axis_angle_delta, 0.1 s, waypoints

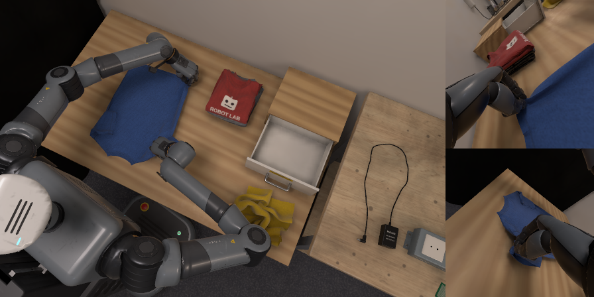R 361 29 49, -1 2 -100, 2 100 2, 0, tips 17 44 123, 24 53 123, 6 53 127, -13 48 121. L 677 151 32, 0 -2 -100, -31 95 -1, 0, tips 17 -36 123, 24 -50 125, 6 -47 124, -13 -47 121. Base. Camera 221 -353 1196, 25 18 -95, 58 -81 0

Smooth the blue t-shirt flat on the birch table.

right position: 0.2 -1.6 -2.4; rotation: 0.76 -0.07 0.65 1.6; thumb: 0.3 2.6 -1.3; index: 0.0 -1.0 -0.4; middle: 0.0 -1.3 -0.6; ring: 0.0 0.0 0.0
left position: 0.2 -0.6 -0.8; rotation: 0.98 0.22 0.00 3.6; gripper: 0.0; thumb: 0.4 -2.7 -1.2; index: -0.1 1.9 -0.9; middle: 0.0 0.8 -0.5; ring: 0.0 0.0 0.0
base: 0.0 0.0 0.0
